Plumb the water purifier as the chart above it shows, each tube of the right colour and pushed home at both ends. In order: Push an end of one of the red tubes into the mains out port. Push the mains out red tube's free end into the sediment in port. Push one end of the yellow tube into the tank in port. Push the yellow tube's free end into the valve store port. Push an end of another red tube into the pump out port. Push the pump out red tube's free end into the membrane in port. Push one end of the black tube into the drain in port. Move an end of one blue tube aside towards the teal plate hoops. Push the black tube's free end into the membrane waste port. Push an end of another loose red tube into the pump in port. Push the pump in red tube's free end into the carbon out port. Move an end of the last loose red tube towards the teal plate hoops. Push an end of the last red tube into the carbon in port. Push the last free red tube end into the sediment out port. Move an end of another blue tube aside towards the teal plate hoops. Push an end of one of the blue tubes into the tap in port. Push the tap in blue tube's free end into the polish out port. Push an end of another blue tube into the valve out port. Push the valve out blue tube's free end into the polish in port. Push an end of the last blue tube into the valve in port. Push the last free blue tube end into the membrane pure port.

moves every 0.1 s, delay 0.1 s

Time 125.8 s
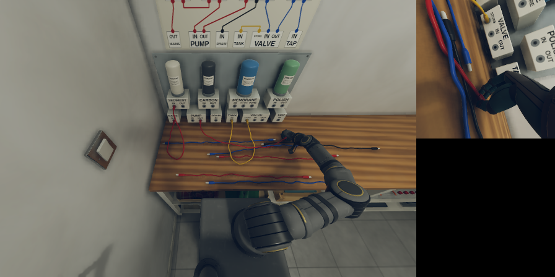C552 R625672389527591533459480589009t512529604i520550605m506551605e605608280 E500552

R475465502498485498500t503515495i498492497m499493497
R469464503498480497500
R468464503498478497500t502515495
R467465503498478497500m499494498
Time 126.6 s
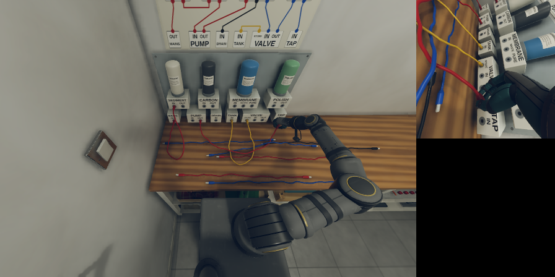C552 R602646390517590540421489560009t512528604i520550606m505550605e604599281 E500552

R449470505498479497500
R444475506499480497500
R440478506500482497500e491492517
R438482505500483497500
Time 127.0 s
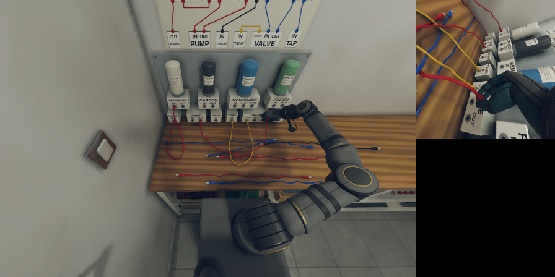C552 R582636392511590542407494537009t512529604i521550605m506551605e601594287 E500552

R437483505500484497500
R438484505500484498500
R438484506500484498500
R444488510500486498500
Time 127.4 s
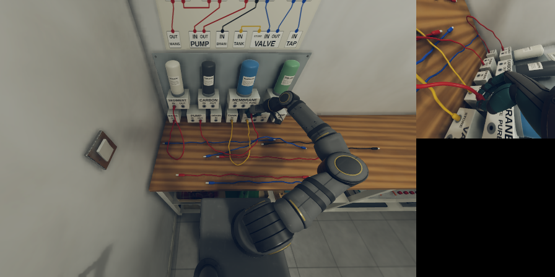C552 R559630394505590544401497516009t511529604i521550605m506551605e596590294 E500552

R451493514500488498500
R467500520500492499500
R483507524
R494511524500499500500
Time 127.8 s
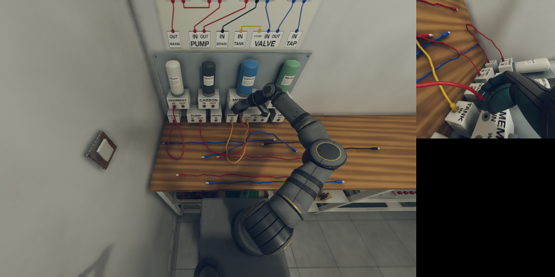C552 R542628400501590544400500502009t511529604i521550605m506551605e588589304 E500552

R498512521
R500508513
hold
R501500501
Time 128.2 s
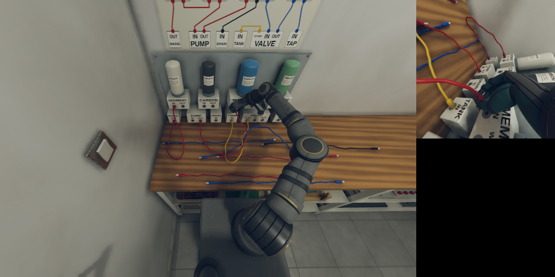C552 R542632406500590544400500502009t511529604i521550605m506551605e582593311 E500552

Rt504518493i497491497m499492497
Rt503515494i498493497m499493497
hold
Rt503515495i498492497
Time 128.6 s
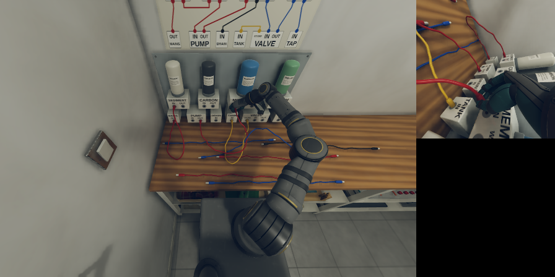C552 R542632406500590544400500502010t512528604i520550605m506551605e582593312 E500552

Rm499494498
R501499500
hold
hold
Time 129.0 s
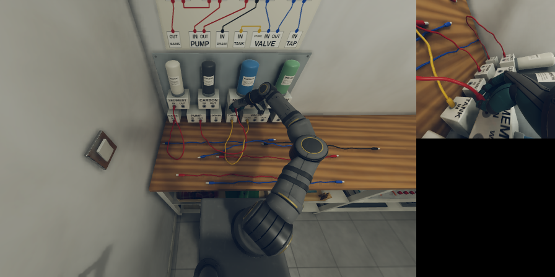C552 R542632406501590544400500502010t512528604i520550605m505551605e582593311 E500552

hold
hold
hold
hold
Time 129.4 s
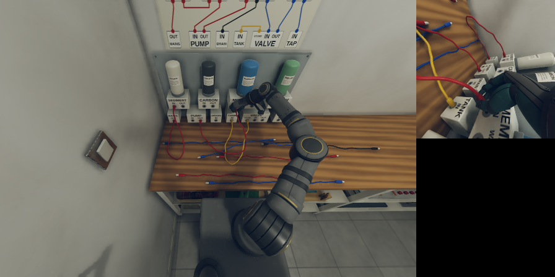C552 R542632407501590544400500502010t512528604i520550605m505551605e582593312 E500552

R500499502
R500499505499499500500
R500499507
R501499507t502517494i499491497
R500499506t502519493i499490496m500493497
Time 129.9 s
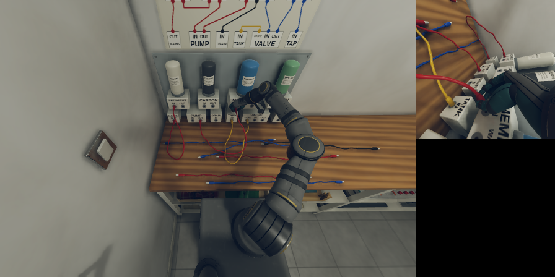C552 R542631408500590543400500501010t512528604i520550605m505551605e580594313 E500552

R500499505t501516495i499492497m500494498
hold
Rt501518494i498491497m500493498
Rt501520492i498490496m500493497
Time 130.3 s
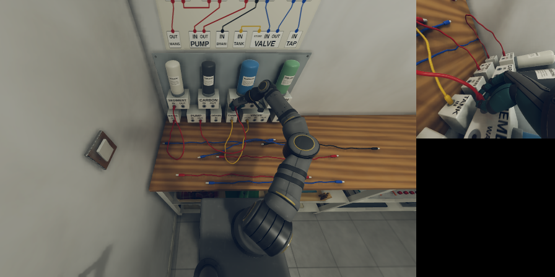C552 R542631410500590543400500501009t512528605i520550605m505550605e578594315 E500552

Rt501522491i498489496m499492497
hold
hold
R500500503t502524489i497487494m500491495
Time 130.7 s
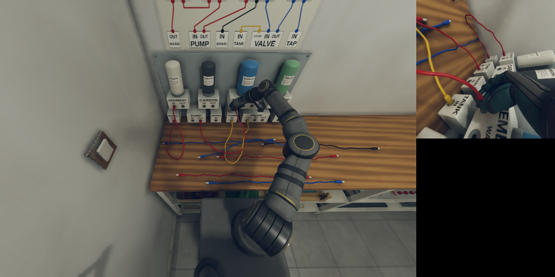C552 R542631410500590543400500501009t512529604i521550605m505550605e578594315 E500552

R500500505t502526488i497485494m500489495
R500500506
R500501506t502526488m499489495
R500501506
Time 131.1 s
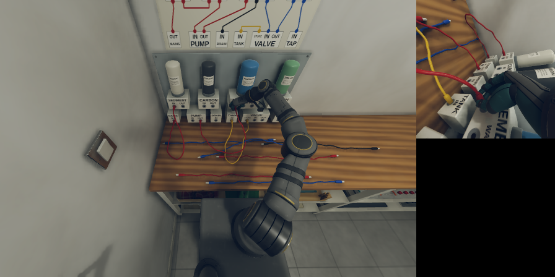C552 R542631411500590543400500501008t513529604i521550605m506550605e577595316 E500552

R500501507
hold
hold
hold
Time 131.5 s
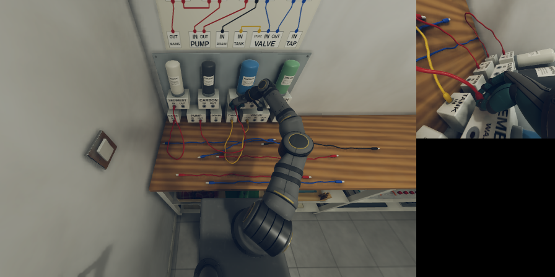C552 R542631412500590543400500501008t513529604i521550605m506550605e575595317 E500552

hold
R500500501t500514495i498492497m499494497
R499500499501500500500t500501500i500499500m500499500
R499501495503500500500t500499500i500501500m500501500
R500502490504499500500t500499500i500502500m500502500
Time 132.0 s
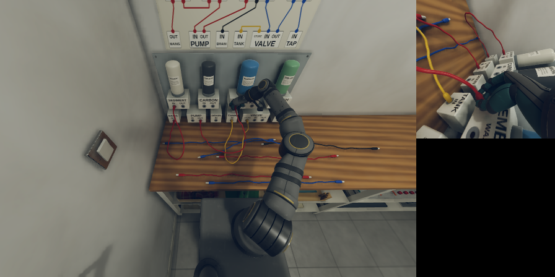C552 R542631412500590543400500501010t513528605i521551606m506550605e576595317 E500552

R501503486505499500500t500499500i500502500m500503500e523501483
R501503484505499500500t501499500i500503500m500503500
R500503485506499500500t501496499i499504500m500505500
R500503487505499500500t501495499m500503500
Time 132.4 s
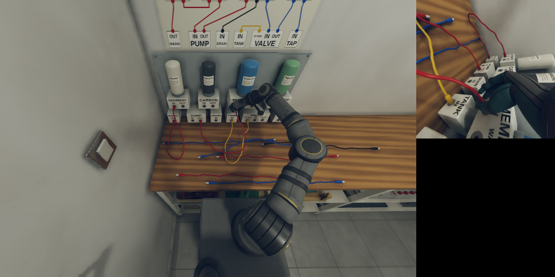C552 R542632408500587549400500500015t512526605i522553606m506553605e583594311 E500552

R500502492503499500500t500497500
hold
R501500499
hold
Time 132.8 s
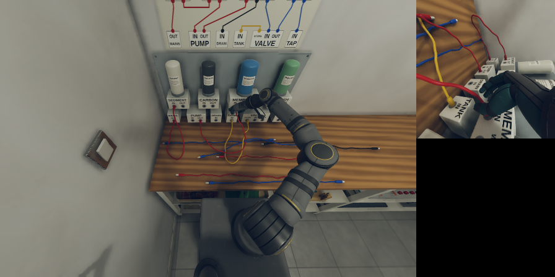C552 R542633404500585553400500499022t513522604i521556606m506556605e588594307 E500552

hold
Rt500504500i499496500m500497500
Rt500506500i499494500m500495500
Rt500506500i500494500
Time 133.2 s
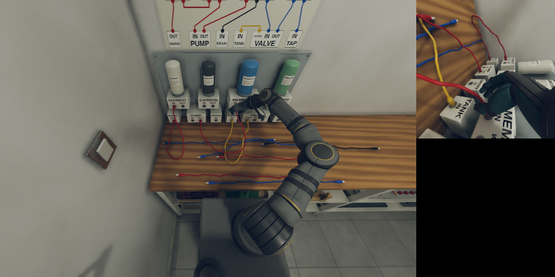C552 R542633404499585553400500499021t513523605i520556606m506556605e588594307 E500552

Rt500505500i500494500m500495500
Rt500502500i500498500m500499500
Rt501514495i499492497m499493497
Rt500502500i500498500m500498500
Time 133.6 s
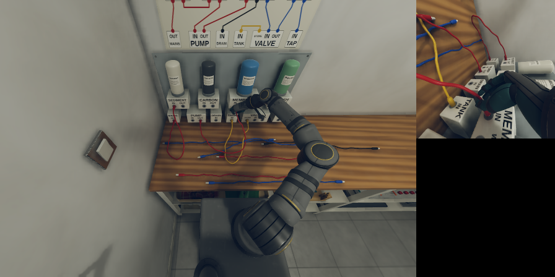C552 R542633404499585553400500499008t513529605i520549606m506550605e588594307 E500552

Rt501511496i499494498m499495498
Rt502523490i498489495m499490495
Rt504530484i497485493m499486493
Rt503526487i497487494m499488494
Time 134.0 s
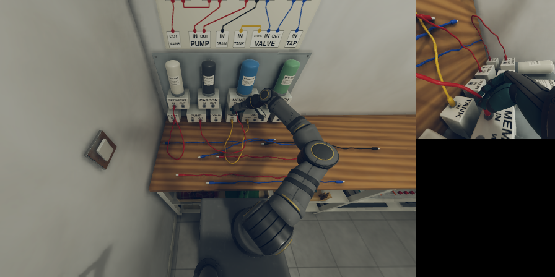C552 R542633404499585553400500499003t513531604i520546605m505548605e588594307 E500552

R500499503t502524488i496488495m499489494
R500499505t501521490i495490496m498490495
R500498508t502518493i497491497m500491496
R501499509t502516494i498492497m500492497
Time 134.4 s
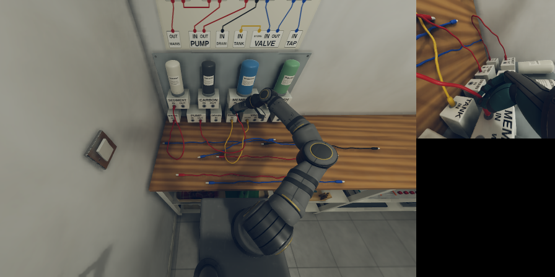C552 R542633405499585552400500498002t513532604i520546605m505548605e587594308 E500552

R502500511t501514495i498493497m500493497
R503500512t501512496i499493498m499494498
R502500513t500510497i499494498m499495498
R502501514t500509497
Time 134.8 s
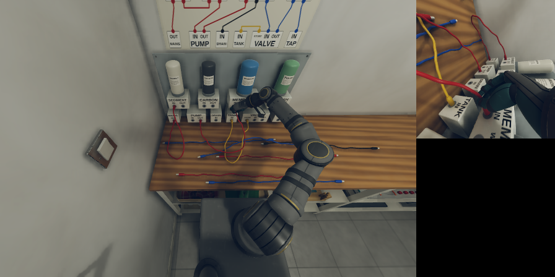C552 R542633407499585552400500498003t514532604i520546605m506548605e586595310 E500552

Rt500508497i498495498
Rt500507498m499496499
Rt500508497
Rt500512496i498493497m499494498
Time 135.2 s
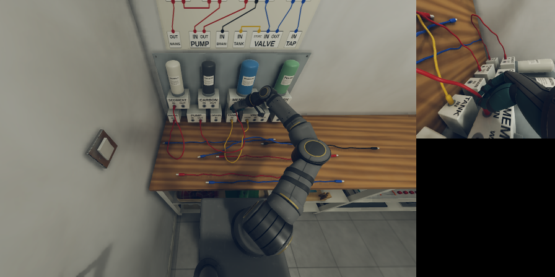C552 R542633408499585552400500498003t514532604i520546605m506548604e585595311 E500552

Rt500513495
Rt501515495i498492497m499493498
R502501509t501515494m499493497
R501500504t500509497i499496499m499497499
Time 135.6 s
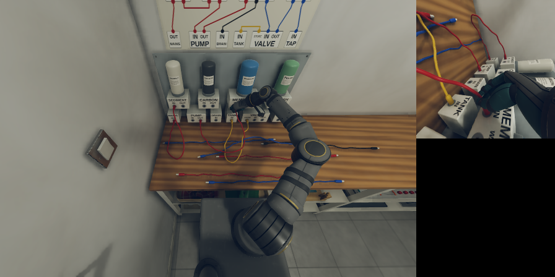C552 R542633408499585552400500498003t514532604i520547605m506548604e585595311 E500552

R499500499t499497499i500505499m500504500
R499500498t499489501i500511500m500509501
R499498498t498487501i500512500m499510501
R500489496t498488501
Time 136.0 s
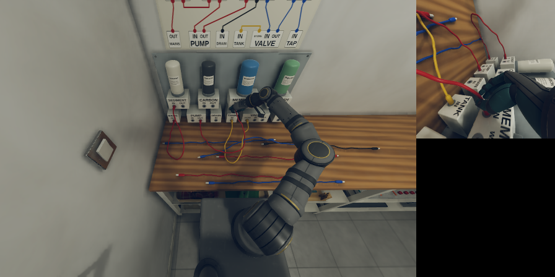C552 R542633406499585553400500499014t514527604i520553605m506554605e586594308 E500552

R501479491t499495500i500503500
R508475482497505501500m500501500
R516478473493509502500
R524485468490514504500e518484470
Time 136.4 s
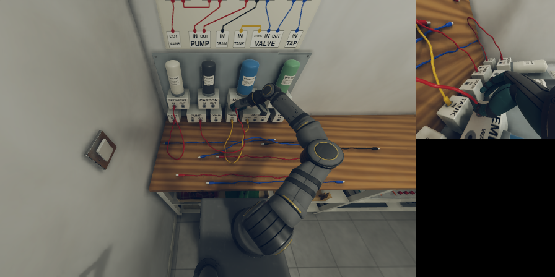C552 R544626402501586551400500502027t512520604i520559605m505559605e588591305 E500552

R527493468488516505500
R528501474488517507500
R527508480489516508500
R527513487490516510500
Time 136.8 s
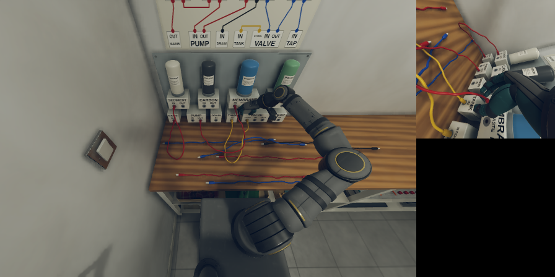C552 R554624390503593538403494523027t512520604i520559605m505559605e594585294 E500552

R527516491491516510500
R526519495491516511500
R526521497491516511500
R526522498492517512500
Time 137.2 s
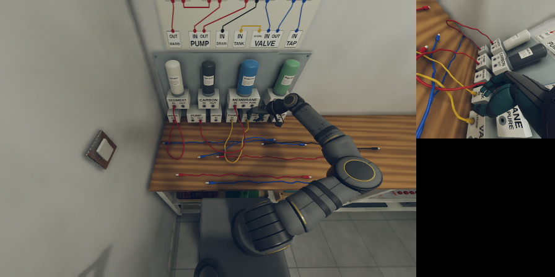C552 R563630387497596526411486544027t512520604i520559605m505559605e598587288 E500552

R526522498492517511500
R525522498492517511500
R525521498492516511500
R525522498492516512500
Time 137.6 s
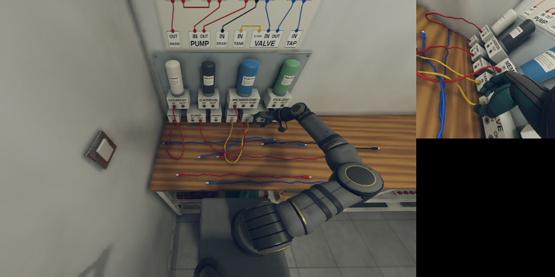C552 R573639386488598517426479564027t512520604i520559605m505559605e601591286 E500552

R526522498492516512500
R526522498492516511500
R526522497492516511500
R526522497492517511500e505516495
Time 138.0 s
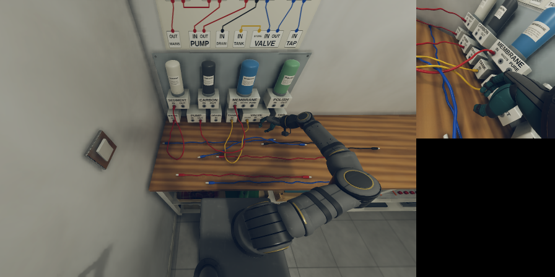C552 R582647385476596511444477580027t512520604i520559605m505559605e602596284 E500552

R526522497492517511500e504515494
R526523497493516511500
R527524496493516512500
R529524494494516512500
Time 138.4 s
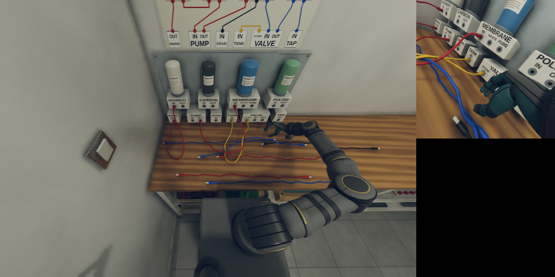C552 R591655383463593508466479592027t512520604i520559605m505559605e604601282 E500552

R530524492496515511500
R527521492498512508500
R521517493499508506500
R512510495500505503500
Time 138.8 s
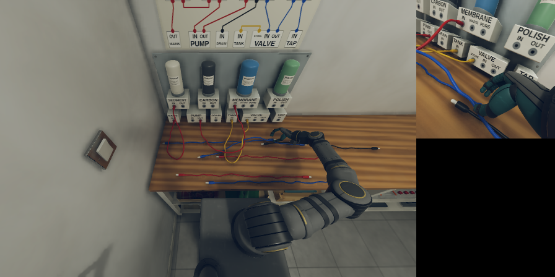C552 R602664381453587511486480597027t512520604i520559605m505559605e605608280 E500552

R505504498500502501500
hold
hold
hold
